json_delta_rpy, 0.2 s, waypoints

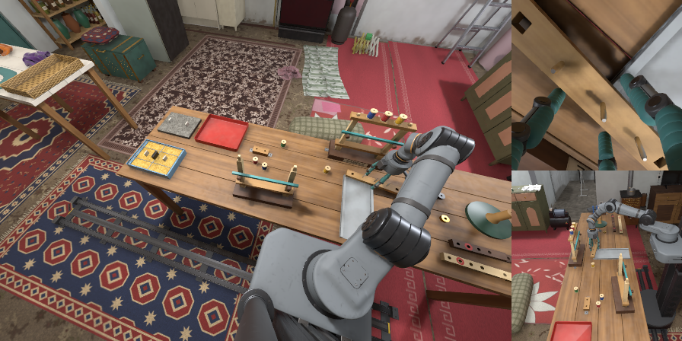R 621 -261 28, 0 0 -100, -99 10 0, 74. Base. Camera 4 190 854, 49 17 -86, 32 -95 0

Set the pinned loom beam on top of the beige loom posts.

{"arm": {"position": {"x": -0.2, "y": 0.0, "z": 0.1}, "rotation": {"roll": 0.0, "pitch": 0.0, "yaw": -0.1}, "grip": 0.38}, "base": {"forward": 0.0, "left": 0.2, "turn_left": -0.1}}
